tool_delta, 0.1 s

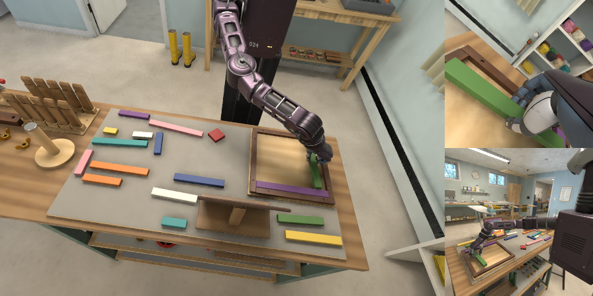R 377 607 413, 0 100 3, 99 0 -12, 18, tips 12 24 105, 20 54 105, 5 55 105, -9 36 47, -18 35 43. Base. Camera 665, 7 81 59, 100 -9 0

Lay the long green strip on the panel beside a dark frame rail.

R501500513500500500485t502519494i498490497m499491496r500500500l500500500 B500500500
